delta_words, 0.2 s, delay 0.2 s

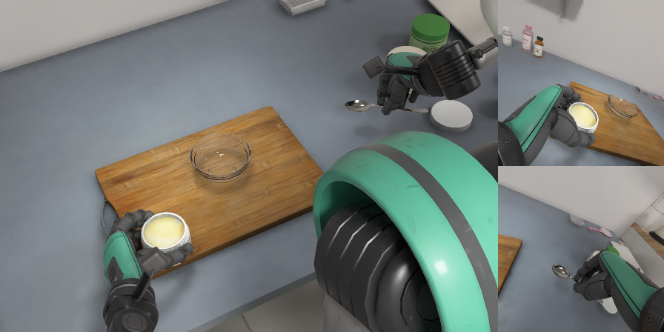R 207 732 787, -17 98 12, -2 -13 99, 2, tips 15 38 125, 21 55 126, 4 54 125, -13 51 122, -28 52 110. L -151 757 545, 48 50 72, 79 12 -60, 65, tips 15 -6 125, 21 -85 125, 4 -86 126, -12 -83 122, -27 -82 109. Camera 1570, -3 75 67, 100 3 0

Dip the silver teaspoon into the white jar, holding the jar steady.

R left 56 up 39 near 29 tipaway 8 ccw 15 tipright 7 close 2t499509496i499494498m500499499r500499500l500500500 L right 0 tipaway 0 close 15t500491500i500505500m500501500r500502500l500500500
